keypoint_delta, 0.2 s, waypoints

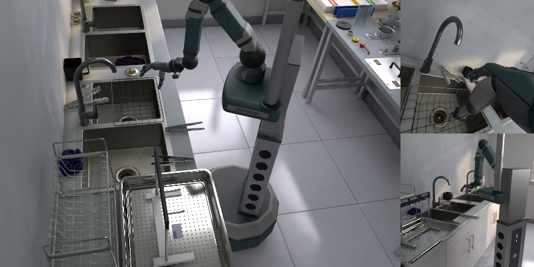R -167 1179 1525, -43 90 -5, -83 -37 43, 92, tips 15 -6 124, 24 101 125, 6 101 125. Base. Camera 1376, 5 71 70, 100 -7 0

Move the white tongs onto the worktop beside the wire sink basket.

R465526517492492478505505492t500500500i500500500m500500500 B500500500
